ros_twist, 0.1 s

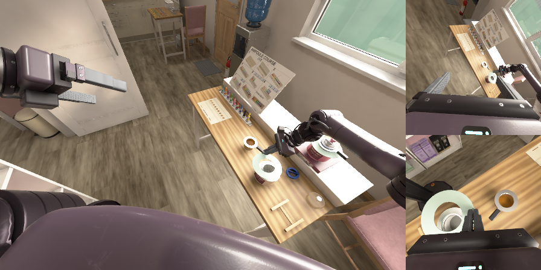R 564 -190 145, -9 51 -86, 99 16 0, 2. L 319 300 576, 66 -31 -69, 3 -90 44, 110. Base. Camera 126 20 770, 58 16 -80, 27 -96 0

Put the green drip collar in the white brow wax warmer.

right_twist: {linear: {x: -0.004, y: 0.008, z: -0.026}, angular: {x: -0.01, y: 0.00, z: 0.65}}
right_gripper: {position: 0.000}
left_twist: {linear: {x: 0.004, y: 0.003, z: -0.002}, angular: {x: 0.00, y: 0.00, z: 0.00}}
left_gripper: {position: 0.110}
cmd_vel: {linear: {x: 0.000, y: 0.000}, angular: {z: 0.00}}
